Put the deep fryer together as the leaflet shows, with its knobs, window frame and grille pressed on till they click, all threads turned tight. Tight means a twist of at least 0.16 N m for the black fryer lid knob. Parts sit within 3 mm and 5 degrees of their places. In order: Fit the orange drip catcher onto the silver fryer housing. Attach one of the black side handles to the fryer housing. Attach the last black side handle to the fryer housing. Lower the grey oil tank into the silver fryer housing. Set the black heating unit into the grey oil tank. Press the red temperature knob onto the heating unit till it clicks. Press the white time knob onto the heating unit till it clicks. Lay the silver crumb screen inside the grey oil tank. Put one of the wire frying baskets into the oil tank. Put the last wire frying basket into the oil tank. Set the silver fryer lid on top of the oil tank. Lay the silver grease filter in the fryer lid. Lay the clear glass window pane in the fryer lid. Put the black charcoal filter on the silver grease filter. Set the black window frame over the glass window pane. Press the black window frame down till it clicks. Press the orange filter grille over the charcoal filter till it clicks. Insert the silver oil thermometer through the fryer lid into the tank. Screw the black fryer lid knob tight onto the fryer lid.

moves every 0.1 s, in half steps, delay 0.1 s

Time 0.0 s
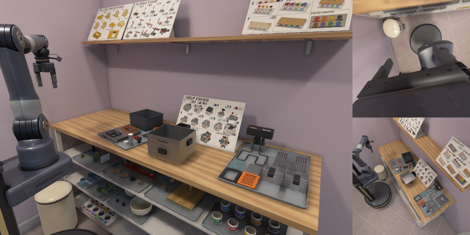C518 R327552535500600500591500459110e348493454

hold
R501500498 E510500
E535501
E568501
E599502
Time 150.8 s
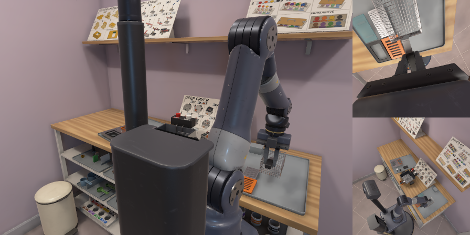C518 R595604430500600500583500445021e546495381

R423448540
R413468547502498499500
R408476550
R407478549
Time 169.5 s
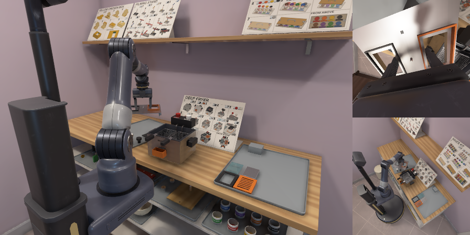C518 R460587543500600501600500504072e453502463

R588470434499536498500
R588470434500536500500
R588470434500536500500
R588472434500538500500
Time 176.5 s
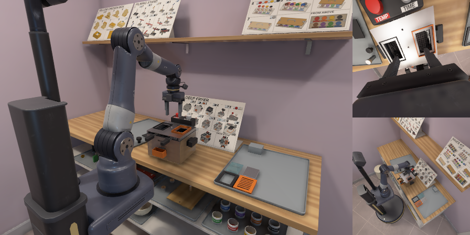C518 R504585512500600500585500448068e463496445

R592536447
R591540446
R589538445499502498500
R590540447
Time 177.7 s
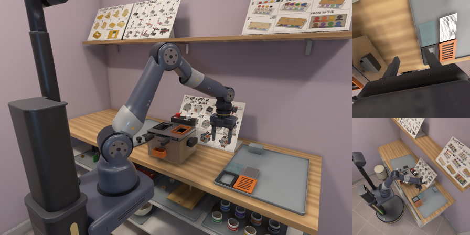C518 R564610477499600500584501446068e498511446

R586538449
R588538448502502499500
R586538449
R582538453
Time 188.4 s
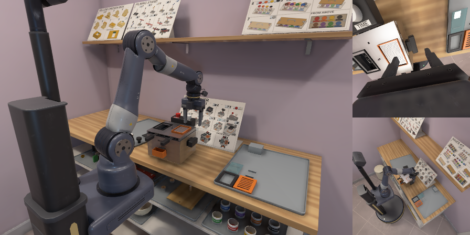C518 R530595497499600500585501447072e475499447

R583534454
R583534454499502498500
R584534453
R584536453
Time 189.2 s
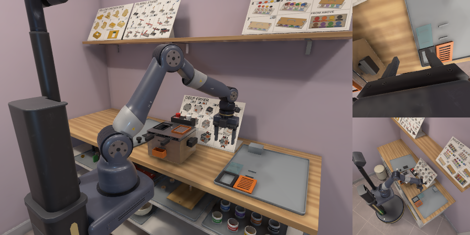C518 R567610478500600500584500446072e500512447

R556548468
R535556480500502500500
R513552491
R502544496
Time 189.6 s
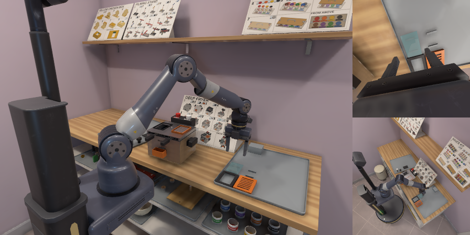C518 R576622473499600500583501445072e510520447

R499524498
hold
hold
hold
hold
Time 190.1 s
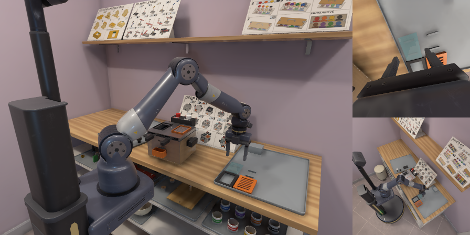C518 R576625473500600500583500445072e511521447

R497498500
hold
hold
R497500500
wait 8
R499520498
R499542498
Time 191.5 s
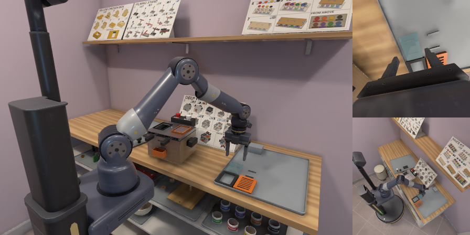C518 R576626473500600500583500445072e511522448

R499550498
R499546498
R497536500
R497526500
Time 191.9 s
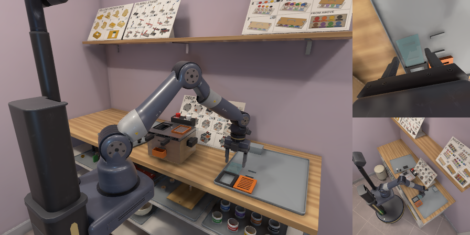C518 R576636473500600500583500445072e515527449

R499512498
R499502498
hold
hold
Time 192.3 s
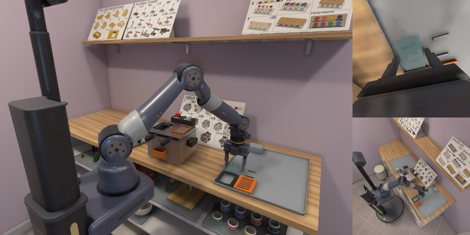C518 R576639473500600500583500445072e516527449

R499500498500500500460
R499500498500500500460
R499500498499500498460
R499500498499500498460
R499500498500500500490
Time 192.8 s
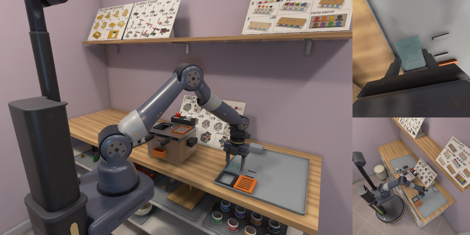C518 R576639473500600500583500445059e515527449

R499500498500500500490
R499500498500500500490
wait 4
R500472500
R500442500
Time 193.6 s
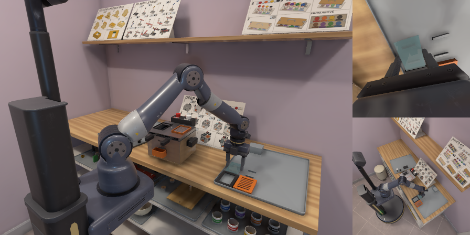C518 R576638472500600500583500445059e515526449

R500412500
R499398498
R498390501
R494392502
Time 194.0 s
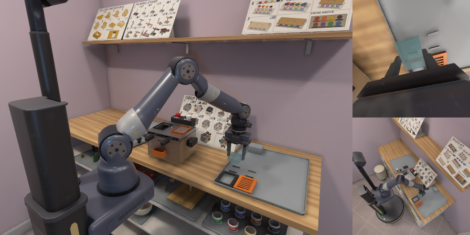C518 R576619472500600500583500445059e507517446

R478400511
R457410523
R433438537
R417468546500498500500
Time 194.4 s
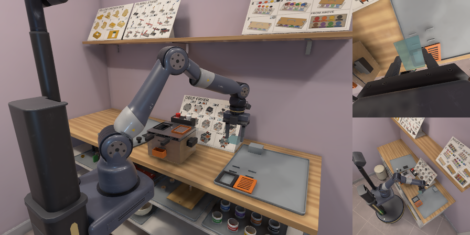C518 R569598476500600500583500445059e496509445

R408486550
R405494552
R405496552
R406496551501498502500
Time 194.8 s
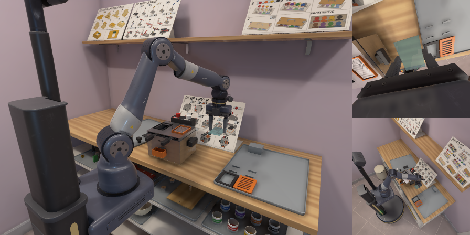C518 R549596488501600500584499446059e483503447

R406496551
R406498551
R405498552
R405496552501498502500
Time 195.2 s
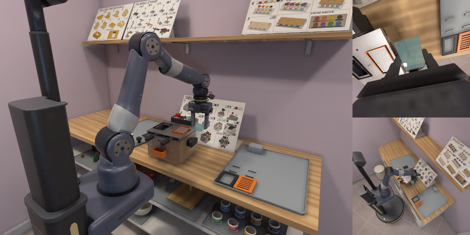C518 R528596499500600500584500446059e473499448

R406496551
R406496551
R405498549500498500500
R406498551
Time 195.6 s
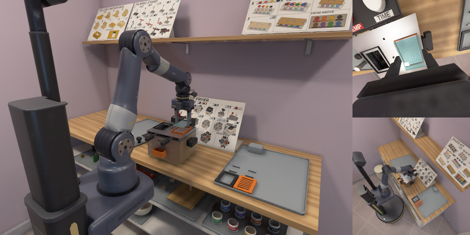C518 R507595511500600500585500447059e465498450

R408496550501498502500
R414500548
R440512533
R467524519
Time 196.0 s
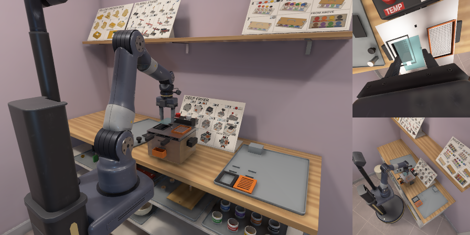C518 R488596521500600500586500448059e460498453

R487518506
hold
hold
hold
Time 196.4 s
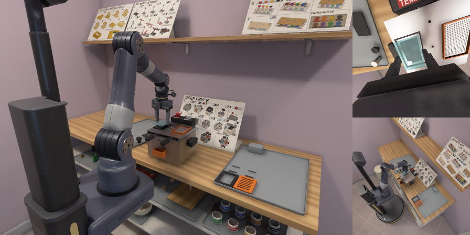C518 R485599523500600500586500448059e460499455

hold
R503498498
hold
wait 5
R500502497
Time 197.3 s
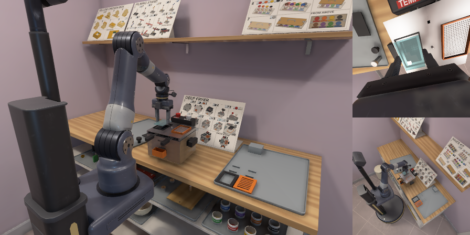C518 R486599523500600500586500448059e460499455

R502504496
R502506496
R500508497
R499508496
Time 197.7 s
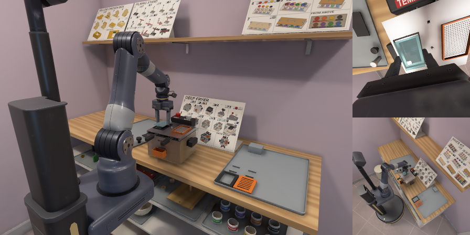C518 R486600523500600500585500448059e461499455

R499508496
R500508497
R500508500
R500506500
